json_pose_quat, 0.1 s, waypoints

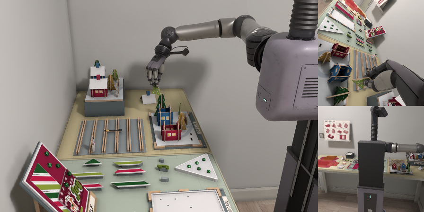R 378 -407 161, 2 3 -100, 68 73 3, 0, tips 12 33 105, 21 43 106, 5 45 105, -9 36 47. Base. Camera 488 745 614, -10 -90 -43, -99 10 1
{"arm": {"position": [0.378, -0.407, 0.161], "rotation": [0.003, 0.366, 0.930, 0.017], "gripper": 0.000, "thumb": [0.012, 0.033, 0.105], "index": [0.021, 0.043, 0.106], "middle": [0.005, 0.045, 0.105], "ring": [-0.009, 0.036, 0.047]}, "base": [0.000, 0.000, 0.000]}

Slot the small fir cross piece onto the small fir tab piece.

{"arm": {"position": [0.356, -0.411, 0.171], "rotation": [0.002, 0.291, 0.956, 0.021], "thumb": [0.013, 0.043, 0.102], "index": [0.019, 0.037, 0.104], "middle": [0.005, 0.040, 0.103]}}
